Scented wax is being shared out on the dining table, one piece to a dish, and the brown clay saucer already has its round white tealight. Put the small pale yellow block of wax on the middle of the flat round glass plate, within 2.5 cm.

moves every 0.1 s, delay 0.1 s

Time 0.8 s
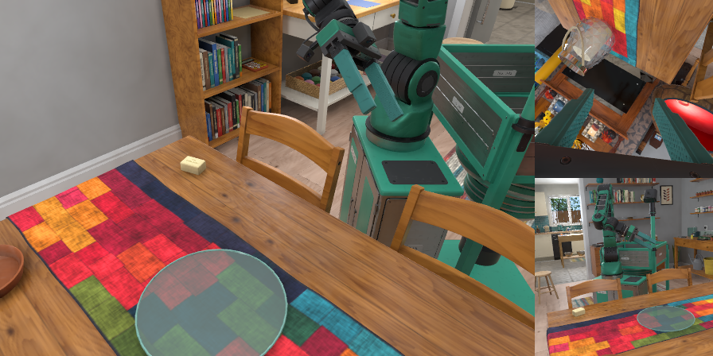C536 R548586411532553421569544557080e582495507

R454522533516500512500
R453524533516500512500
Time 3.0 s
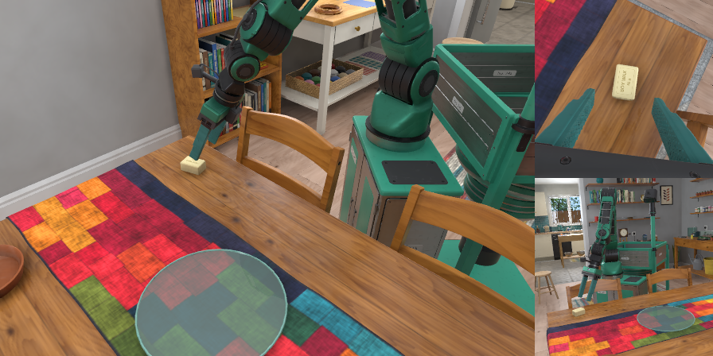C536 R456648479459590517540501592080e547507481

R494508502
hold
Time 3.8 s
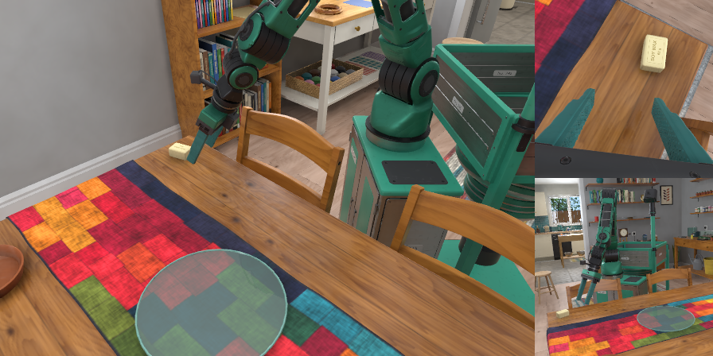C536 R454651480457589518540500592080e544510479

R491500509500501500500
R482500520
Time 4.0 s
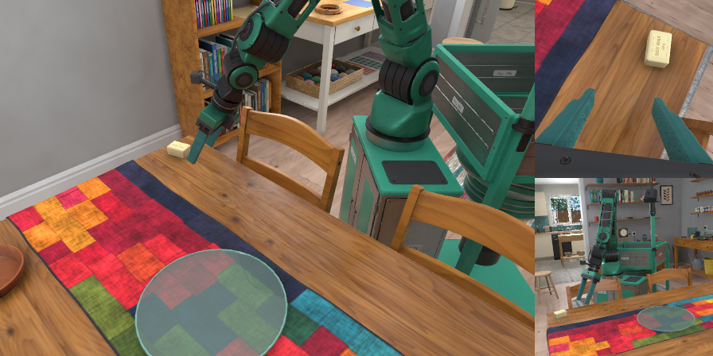C536 R454651480457589518540500592080e544510479

R478503526500502500500
R478505524500502501500
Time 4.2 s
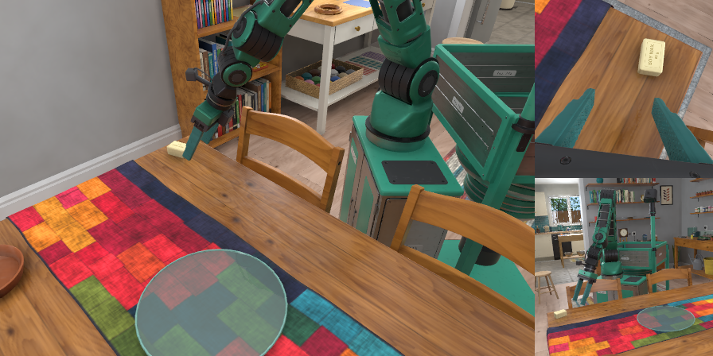C536 R450651486458589519541500591080e542510480

R483506519
R488505513
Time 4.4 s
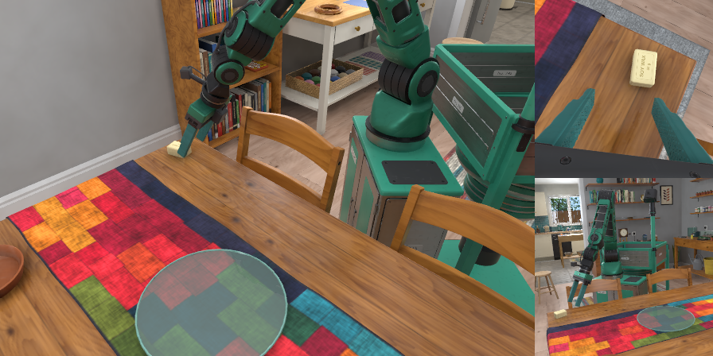C536 R445652491457588520543500591080e539512481

R494503506500501500500
hold
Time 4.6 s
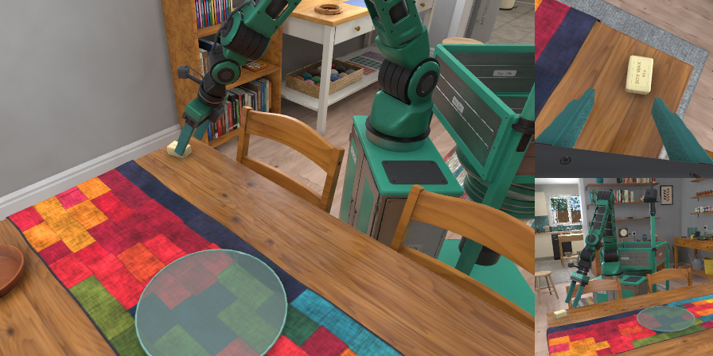C536 R444653493457588520543500590080e537513481

hold
hold
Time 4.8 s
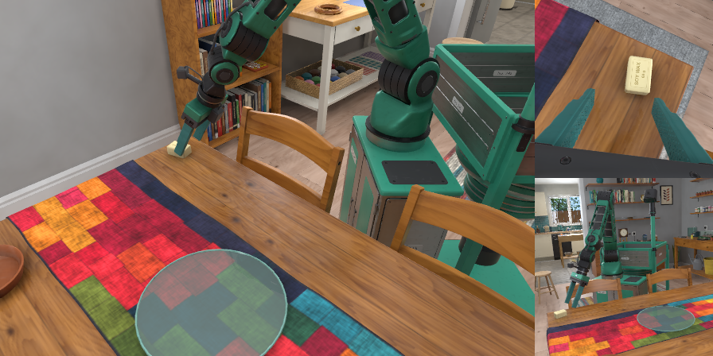C536 R444653493458588520543500590080e536513481

hold
hold
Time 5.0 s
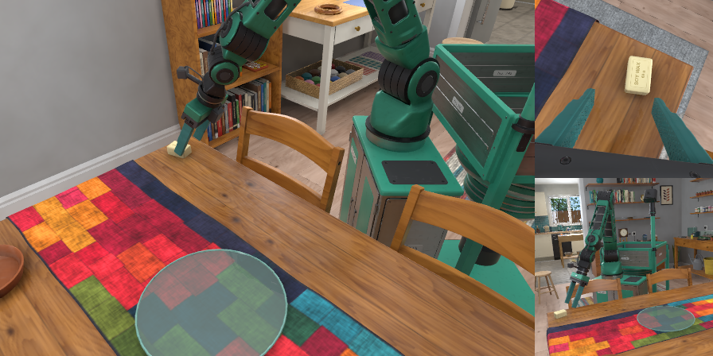C536 R444653493458588520543500590080e536513481

R498501500
hold
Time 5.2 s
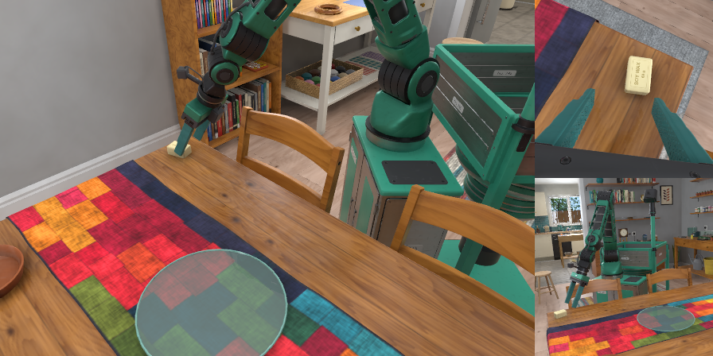C536 R444653493458588520543500590080e536513481

hold
hold
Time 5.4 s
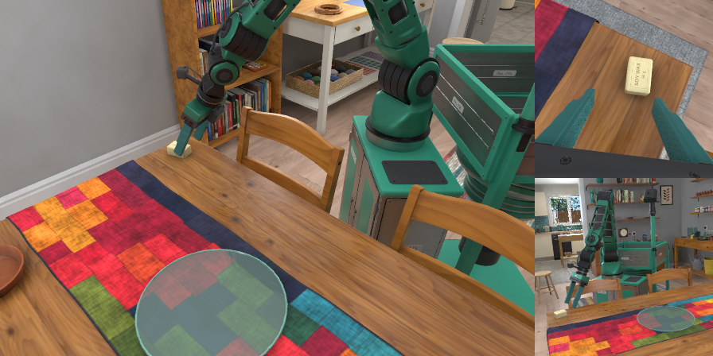C536 R443653493458588520543500590080e536513481

R494501508
R488502516501499501500
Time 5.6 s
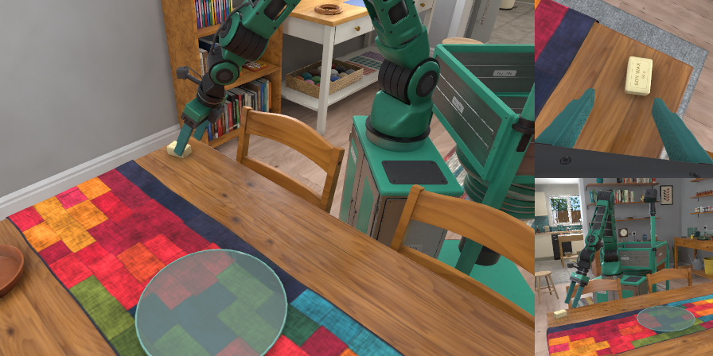C536 R443653493458588520543500590080e536513481

R482508523
R480514521
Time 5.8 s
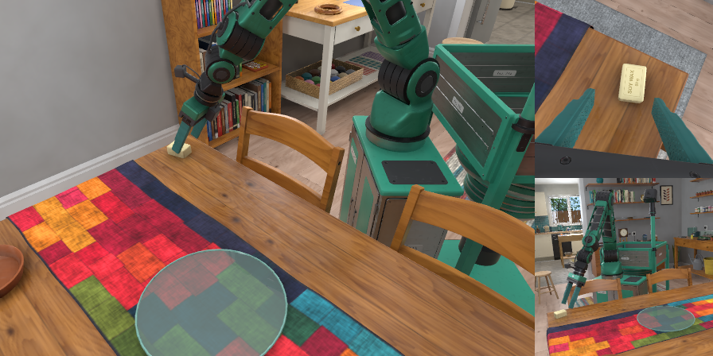C536 R440654497457588521543500590080e534514482

R482519517
R487519509
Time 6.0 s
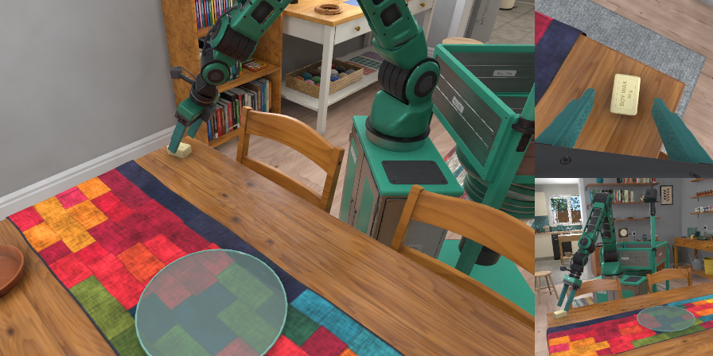C536 R436657502457588521543500590080e530516483

R491516504
R493512502500500500460
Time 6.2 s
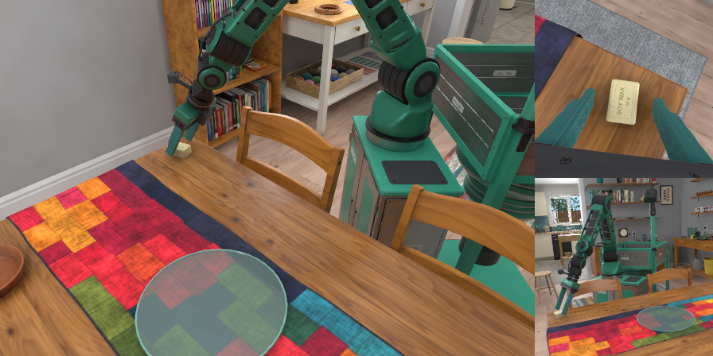C536 R434661503457588521543500590080e526519483

R495508501500500500460
R497505501500500501460
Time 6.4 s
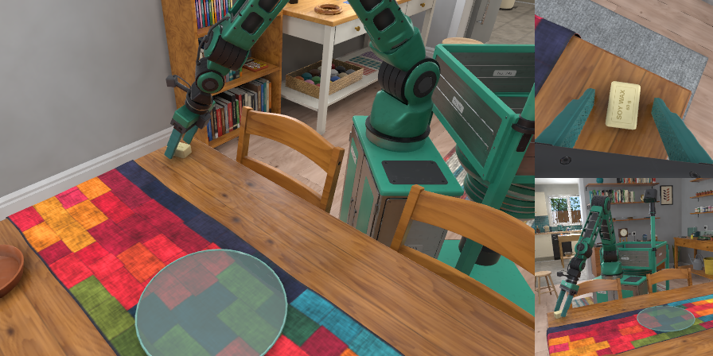C536 R433663504457588521543500590080e524521483

hold
R499501500500500500460
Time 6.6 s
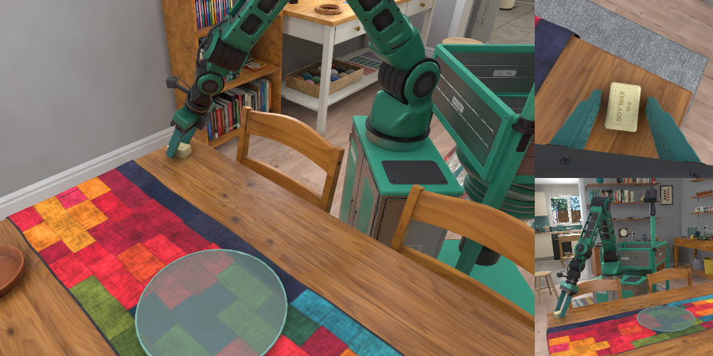C536 R433664504456587521543500590047e523522483

R499501500500500499460
hold
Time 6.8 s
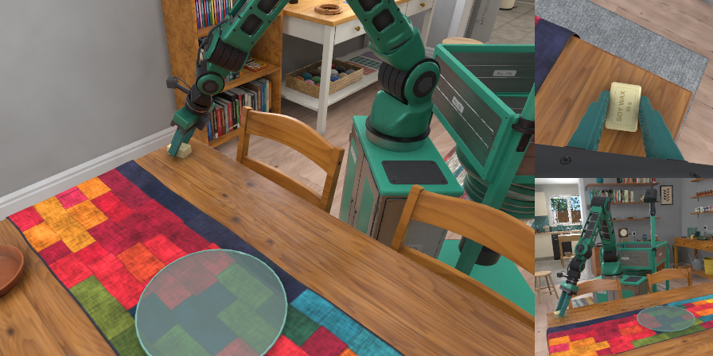C536 R432664504456588521543500590040e523522483

hold
hold
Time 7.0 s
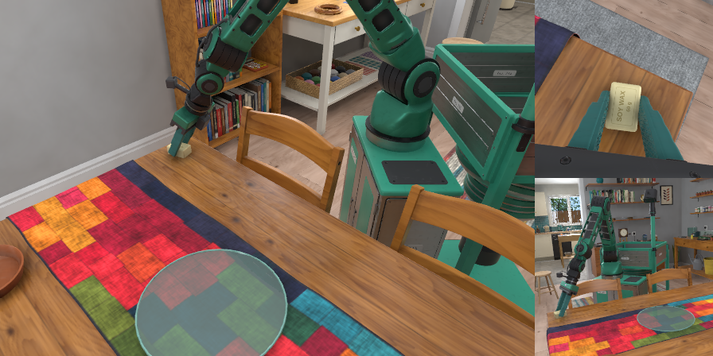C536 R432664504457588520543500591039e522522483

hold
R500491496
R502480491500499500500
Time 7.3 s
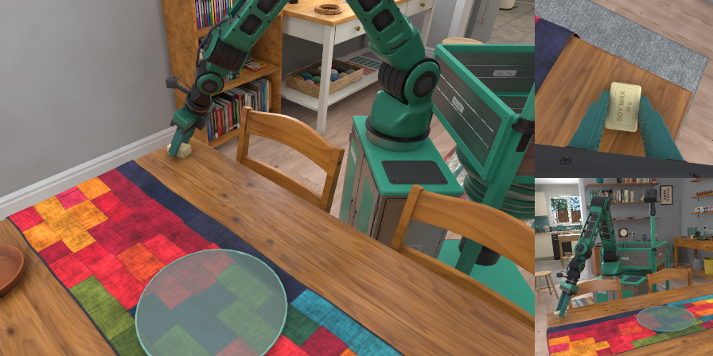C536 R432664504457588520543500591039e523522483

R504469483500497500500
R506465475500495500500
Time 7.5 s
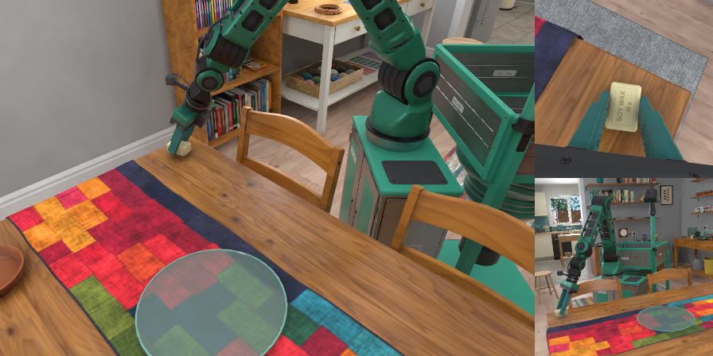C536 R433660502456588520542500591039e525520483

R509467464500491500500
R512473456500488500500
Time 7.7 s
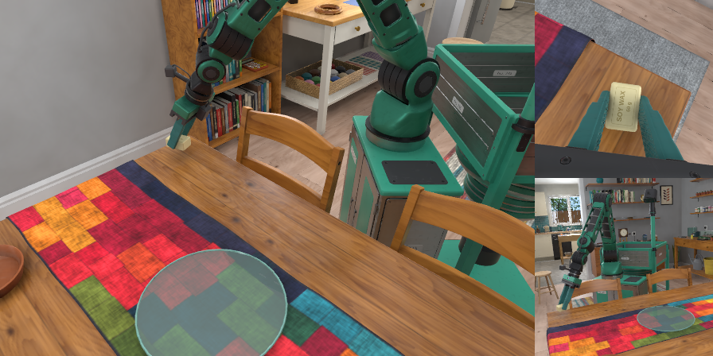C536 R434652497456588518539500592039e532515484

R514482449500486500500
R515491447500485500500
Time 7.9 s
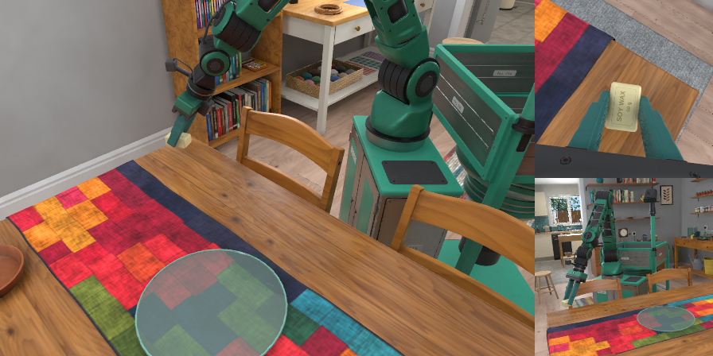C536 R437646488454588514530500595039e538512484

R515497446500485501500e522492492
R515499445500485501500
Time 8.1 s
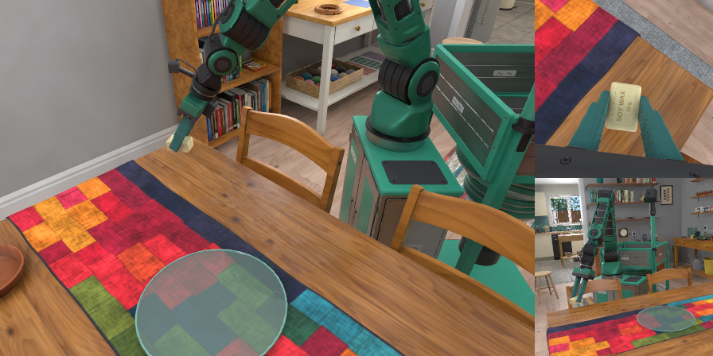C536 R441644477452587510520500598039e542510482

R516501444500485500500
R516501443499484500500
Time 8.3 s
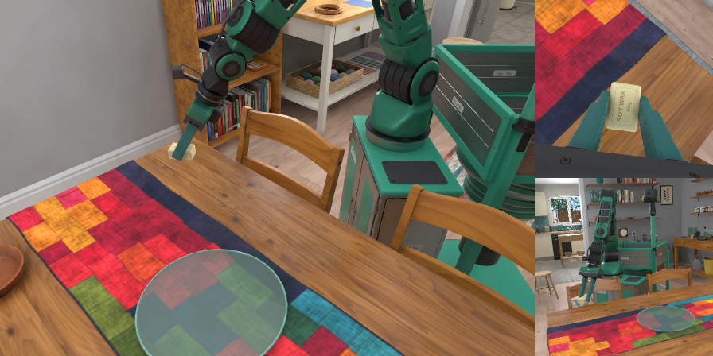C536 R444643466451587505509500600039e545509480

R516500443499484500500
R516500443500485500500
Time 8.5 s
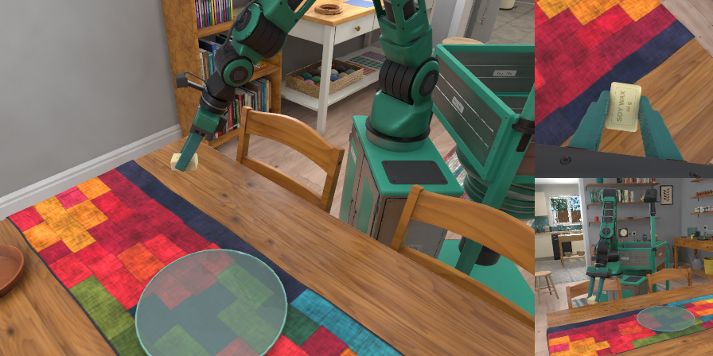C536 R448643454451587499498500600039e546509478

R517500443500485500500
R517501443500484500500
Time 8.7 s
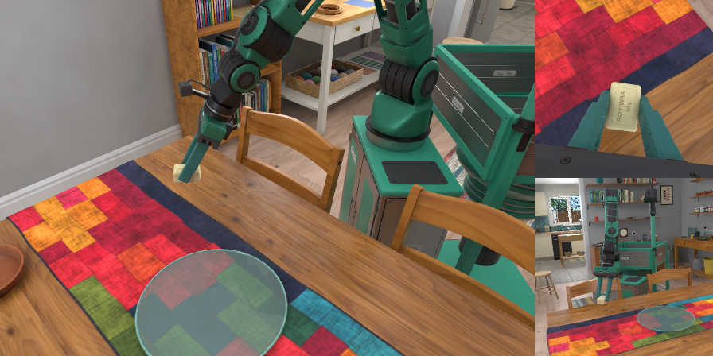C536 R451643442451587493487500599039e548509476

R516501445499484500500
R517501444499485500500
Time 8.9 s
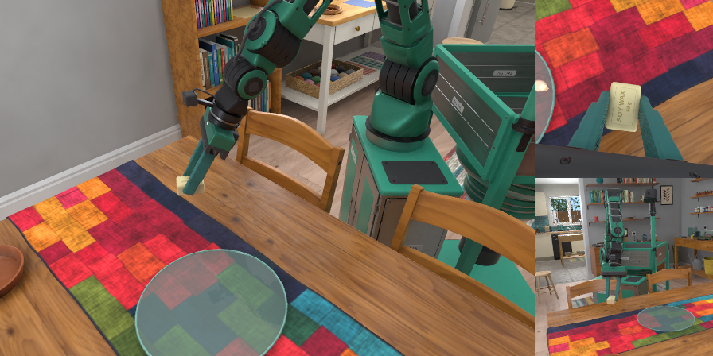C536 R455643430452587488476500597039e548510473

R517500445499485500500
R517500444500485500500e508503485
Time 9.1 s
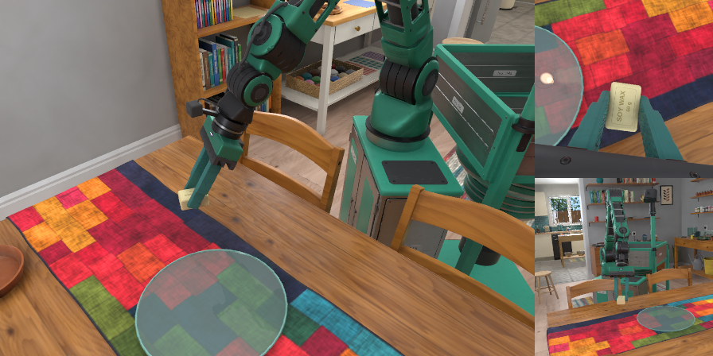C536 R459644418454587482465500594039e549511471

R517502445500485500500
R517504444499485501500
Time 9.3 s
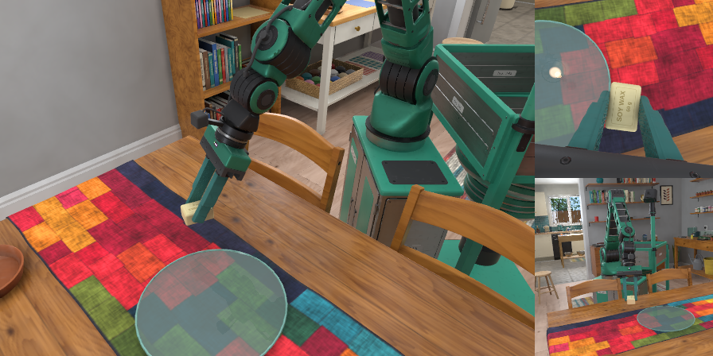C536 R462643407456587477455500589039e549512467

R516508447499486501500
R516515448500488500500
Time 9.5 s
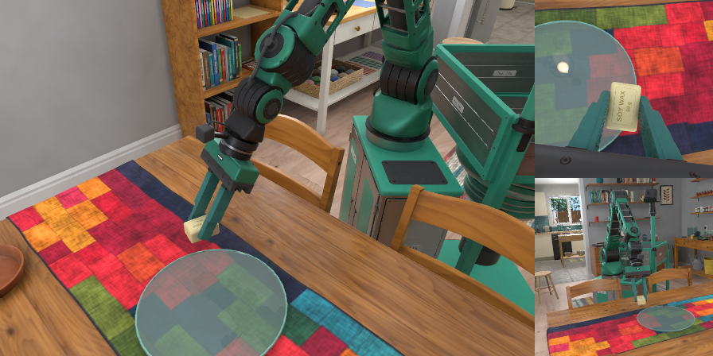C536 R466644395458587473445500584039e549514463

R513522457500493500500
R510526466499497500500
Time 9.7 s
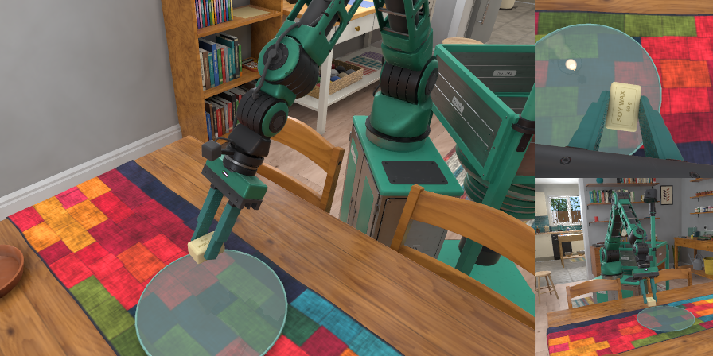C536 R470647384461587469438500578039e548517459

R506525477
R504522485
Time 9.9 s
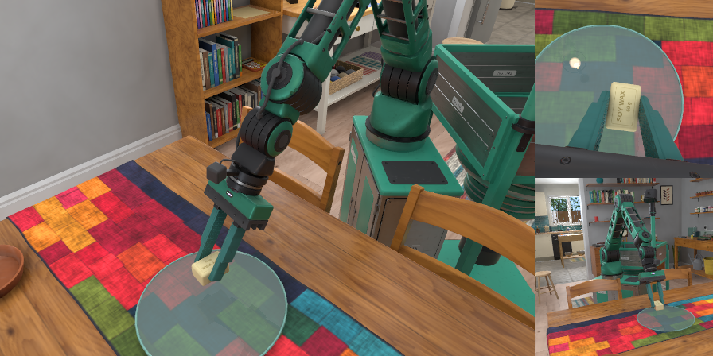C536 R472652376461586468436500577039e546521453

R502516491
R501510495
